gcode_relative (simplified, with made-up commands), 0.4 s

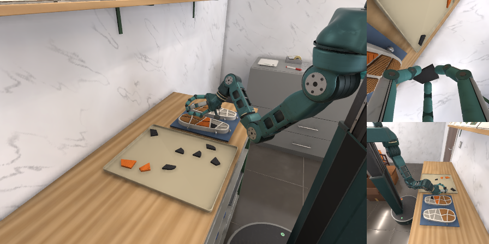R 485 -350 129, 94 9 -32, 32 3 95, 36, tips 0 -25 152, 22 13 152, -24 14 152. Base. Camera 416 602 622, 9 -85 -51, -99 -11 1

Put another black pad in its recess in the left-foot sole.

G91 G1 X-35.2 Y-13.6 Z-7.2 A-24.1 B15.3 C17.9 S21.4
